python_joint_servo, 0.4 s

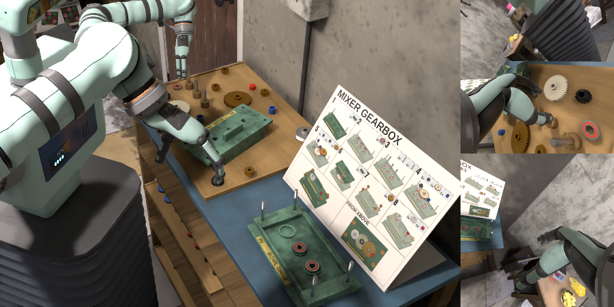R joints 126 70 -77 110 -118 107 -145, 431 -135 1312, 0 0 -100, 100 0 0, 81, tips 13 -10 103, 18 89 104, 3 90 105. L joints -55 55 53 81 157 -125 -70, 29 619 950, 1 -1 -100, -42 91 -1, 44, tips 12 -11 105, 20 -67 105, 5 -68 106. Torso joints 296. Base. Camera 711 -659 1848, -28 70 -65, 93 37 0
right.servo_j([2.195, 1.214, -1.339, 1.916, -2.060, 1.865, -2.535])
right.gripper.move(0.081)
right.move_thumb(0.013, -0.010, 0.103)
right.move_index(0.018, 0.089, 0.104)
right.move_middle(0.003, 0.090, 0.105)
left.servo_j([-0.951, 0.959, 0.933, 1.413, 2.737, -2.190, -1.220])
left.gripper.move(0.044)
left.move_thumb(0.012, -0.011, 0.105)
left.move_index(0.020, -0.067, 0.105)
left.move_middle(0.005, -0.068, 0.106)
torso.move(0.296)
base.move(0.000, 0.000, 0.000)

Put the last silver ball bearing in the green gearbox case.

right.servo_j([2.195, 1.216, -1.339, 1.917, -2.060, 1.865, -2.537])
left.servo_j([-0.827, 1.000, 0.847, 1.069, 2.700, -2.355, -1.436])
left.move_thumb(0.013, -0.011, 0.105)
left.move_index(0.020, -0.068, 0.105)
